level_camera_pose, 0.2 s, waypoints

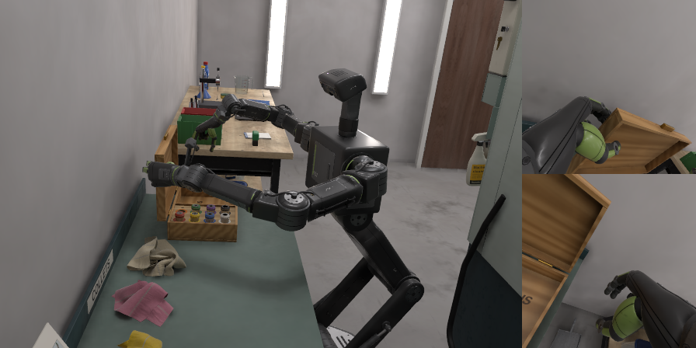R -199 604 1895, 0 100 -1, -99 0 14, 46, tips 15 16 124, 23 77 126, 6 77 125, -10 41 66, -22 39 59. L -289 532 1440, -16 27 95, 99 3 15, 34, tips 15 -23 125, 24 -72 126, 6 -72 126, -10 -40 62, -21 -39 56. Base. Camera 792, 2 35 94, 100 -7 0
R450651724500600499401500514046t500500500i500500500m500500500r500500500l500500500 L428633610484527595599503515034t500500500i500500500m500500500r500500500l500500500 B500500500

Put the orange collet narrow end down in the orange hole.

L433633610484526595598514513032t500499500i500501500m500502500r500501502l501501502
